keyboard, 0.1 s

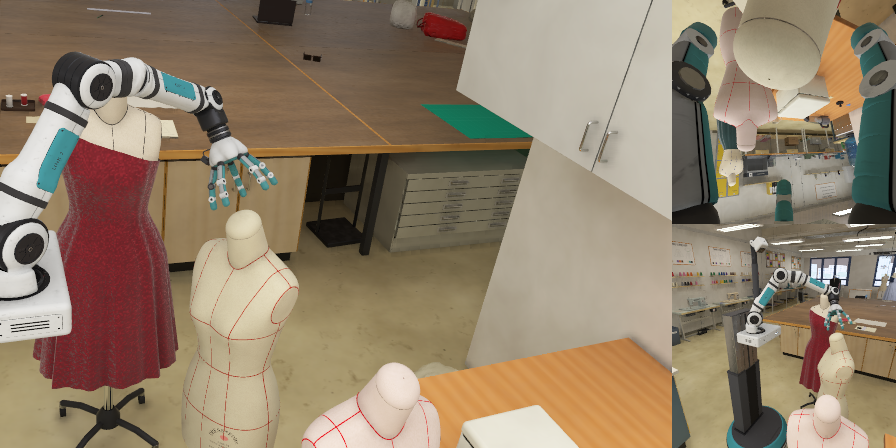R -119 805 1656, 51 80 -32, 85 -53 1, 158, tips 0 -90 147, 86 -28 147, 53 73 147, -53 73 147, -86 -28 147. Camera 2149, 7 46 89, 99 -15 0

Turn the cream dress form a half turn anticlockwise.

> a5 f9 w10 e2
